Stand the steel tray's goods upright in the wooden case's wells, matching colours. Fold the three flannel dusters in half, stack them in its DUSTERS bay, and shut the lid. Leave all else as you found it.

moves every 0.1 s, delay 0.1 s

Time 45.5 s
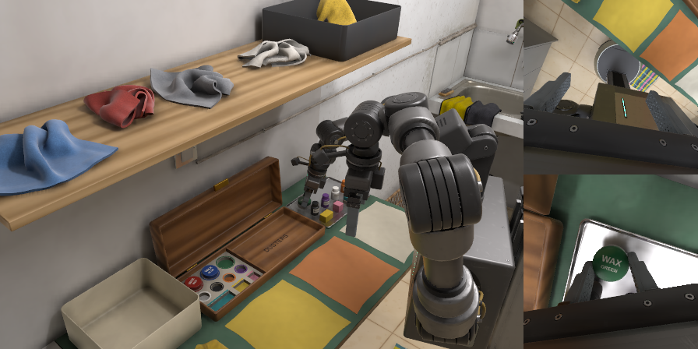C531 R538756630475597505519500598048e613670635 L548653461500600500532500595110e560594394

R500473499
R498473497e501485498
R496477493
R492483487
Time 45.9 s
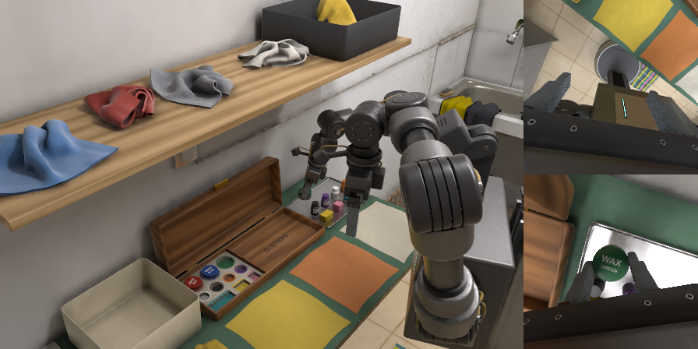C531 R537746629474597505519500598048e613665634 L548653461500600500532500595110e560594394

R488489482500499500500
R483495475
R479498467499498500500
R476500462499497500500
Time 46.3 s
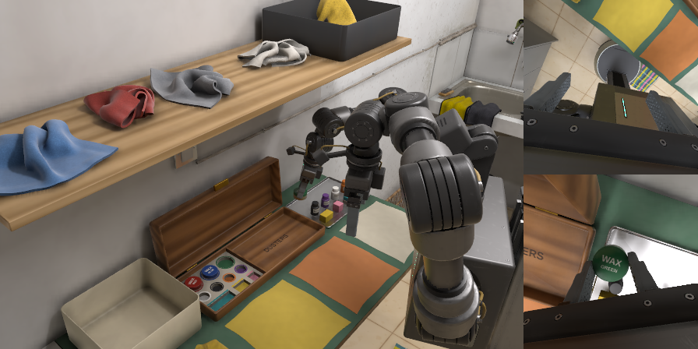C531 R531743618474597505517500598048e605662632 L548653461500600500532500595110e560594394

R474500459500497500500e464491486
R473499457
R472499457500498500500
R471500458500497500500
